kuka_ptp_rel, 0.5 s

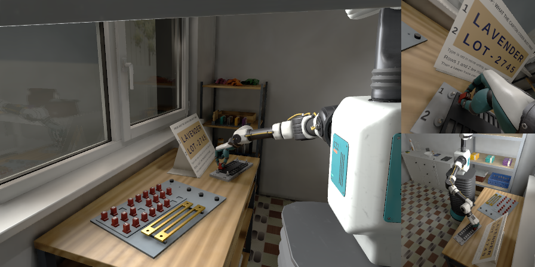R joints -7 76 67 79 -31 5, 395 -744 59, 9 -3 -100, 90 -43 10, 5, tips 15 31 125, 16 58 126, 6 44 70, -10 41 61, -22 39 56. Torso joints 287. Base. Camera 280 516 544, 17 -95 -25, -98 -18 2

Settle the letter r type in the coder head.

PTP_REL {A1 1.07, A2 -0.95, A3 -0.52, A4 -0.70, A5 -0.52, A6 -0.68}
GRIP(0.3)
